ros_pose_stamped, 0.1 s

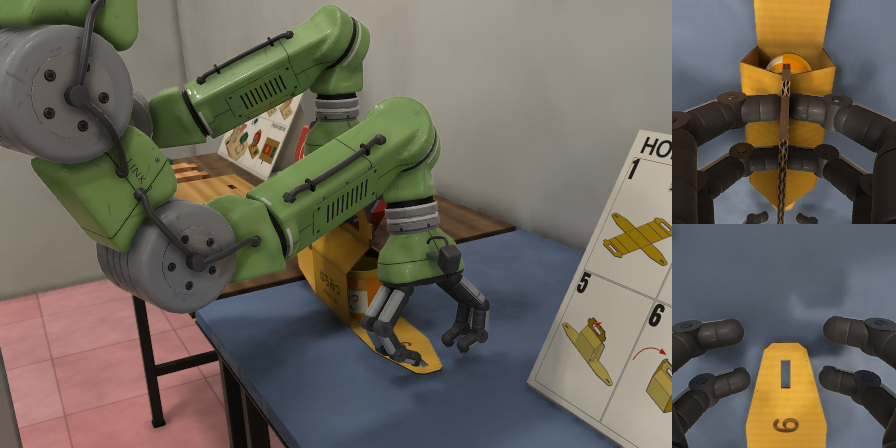R 371 -193 22, -3 -21 -98, -99 15 0, 47, tips 18 -31 131, 18 31 131, -18 31 131, -18 -31 131. L 414 68 115, -4 0 -100, 99 -16 -4, 0, tips 19 7 131, 18 -7 130, -18 -5 128, -18 6 128. Base. Camera -110 -845 439, 47 83 -29, 86 -51 -8
right_pose: {position: {x: 0.3714, y: -0.1929, z: 0.0224}, orientation: {x: 0.646, y: -0.755, z: 0.071, w: 0.080}}
right_gripper: {position: 0.0466}
right_thumb: {thumb_x: 0.0184, thumb_y: -0.0312, thumb_z: 0.1306}
right_index: {index_x: 0.0184, index_y: 0.0314, index_z: 0.1308}
right_middle: {middle_x: -0.0184, middle_y: 0.0311, middle_z: 0.1305}
right_ring: {ring_x: -0.0184, ring_y: -0.0313, ring_z: 0.1306}
left_pose: {position: {x: 0.4138, y: 0.0677, z: 0.1149}, orientation: {x: -0.761, y: -0.648, z: 0.015, w: 0.014}}
left_gripper: {position: 0.0000}
left_thumb: {thumb_x: 0.0188, thumb_y: 0.0074, thumb_z: 0.1307}
left_index: {index_x: 0.0184, index_y: -0.0074, index_z: 0.1297}
left_middle: {middle_x: -0.0184, middle_y: -0.0048, middle_z: 0.1279}
left_ring: {ring_x: -0.0184, ring_y: 0.0058, ring_z: 0.1283}
base: {forward: 0.0000, left: 0.0000, turn_left: 0.000}

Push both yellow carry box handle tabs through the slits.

right_pose: {position: {x: 0.3716, y: -0.1927, z: 0.0222}, orientation: {x: 0.646, y: -0.756, z: 0.072, w: 0.080}}
right_gripper: {position: 0.0468}
right_thumb: {thumb_x: 0.0184, thumb_y: -0.0314, thumb_z: 0.1306}
right_index: {index_x: 0.0184, index_y: 0.0316, index_z: 0.1308}
right_middle: {middle_x: -0.0184, middle_y: 0.0312, middle_z: 0.1305}
right_ring: {ring_x: -0.0184, ring_y: -0.0311, ring_z: 0.1306}
left_pose: {position: {x: 0.4126, y: 0.0680, z: 0.1106}, orientation: {x: -0.761, y: -0.648, z: 0.014, w: 0.016}}
left_thumb: {thumb_x: 0.0188, thumb_y: -0.0026, thumb_z: 0.1257}
left_index: {index_x: 0.0174, index_y: 0.0165, index_z: 0.1048}
left_middle: {middle_x: -0.0184, middle_y: 0.0148, middle_z: 0.1147}
left_ring: {ring_x: -0.0184, ring_y: -0.0141, ring_z: 0.1147}
base: {forward: 0.0001, left: 0.0000, turn_left: 0.000}
